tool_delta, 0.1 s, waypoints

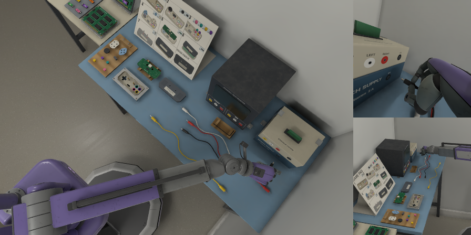R 376 1009 92, 52 84 17, 79 -40 -47, 0, tips 18 36 104, 19 57 104, 7 33 77, -8 30 70, -18 30 63. Base. Camera 1056, -2 95 30, 100 2 0

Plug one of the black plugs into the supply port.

R511496526500500495500t500501499i500498499m500500500r500500499l501500501 B500500500
